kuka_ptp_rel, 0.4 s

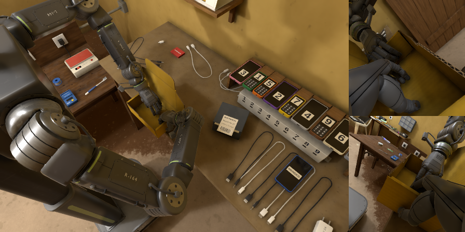R joints 24 40 -49 93 -89 67 116, 373 -114 875, -20 14 -97, -2 99 15, 19, tips 14 27 102, 18 58 105, 3 60 104, -10 61 102, -22 59 92. L joints 88 16 -143 98 7 0 69, 385 10 865, 1 -1 -100, -1 100 -1, 45, tips 12 -11 105, 18 -68 106, 3 -70 106, -11 -69 102, -23 -71 92. Torso joints 850. Base. Camera 167 -533 1668, 29 46 -84, 77 -64 -9

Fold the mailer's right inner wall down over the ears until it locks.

R: PTP_REL {A1 -1.47, A2 0.52, A3 2.07, A4 1.13, A5 4.54, A6 -0.15, A7 -3.04}
R: GRIP(3.3)
R: SET_thumb({thumb_x 0.9, thumb_y 4.2, thumb_z -2.9})
R: SET_index({index_x 0.0, index_y -2.1, index_z -1.0})
R: SET_middle({middle_x 0.0, middle_y -1.6, middle_z -0.1})
L: PTP_REL {A1 -0.04, A2 0.32, A3 0.09, A4 0.36, A5 -0.17, A6 -0.24, A7 -0.15}
L: GRIP(44.1)
L: SET_middle({middle_x 0.4, middle_y 1.1, middle_z -0.8})
